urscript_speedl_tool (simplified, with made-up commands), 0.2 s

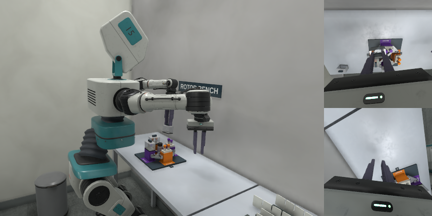R 203 410 1013, 1 100 0, -100 1 0, 25. L 51 340 1293, -6 99 -10, 63 -4 -77, 28. Base. Camera 1232, 1 18 98, 100 -3 0

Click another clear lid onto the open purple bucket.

right: speedl(in_tool([0.012, -0.007, 0.000, -0.05, -0.03, 0.11]), a=5)
right: rq_move(204)
left: speedl(in_tool([-0.067, 0.166, 0.011, -0.02, -0.07, 0.40]), a=5)
left: rq_move(219)
set_base([0.000, 0.000, 0.00])
